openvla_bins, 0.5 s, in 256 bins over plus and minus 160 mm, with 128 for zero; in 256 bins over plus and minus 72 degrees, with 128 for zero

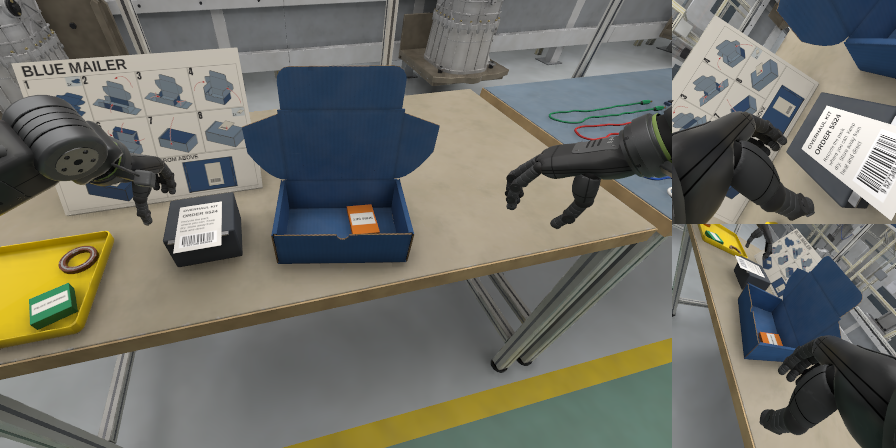R 268 -18 424, -4 68 73, -77 -49 41, 43, tips 13 11 104, 18 67 105, 3 67 105, -10 68 102, -23 70 92. L -301 -36 537, -11 70 71, -8 71 -70, 65, tips 13 0 105, 18 -78 105, 4 -78 105, -10 -79 102, -23 -80 90. Base. Head 0 45. Camera 474, 0 -71 -71

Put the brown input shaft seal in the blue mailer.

128 128 128 128 128 128 138 128 128 128 128 128 128 128 128 128 128 128 128 128 128 128 76 138 127 128 96 96 205 128 128 128 128 128 128 128 128 128 128 128 128 128 128 128 128 128 128 128 128
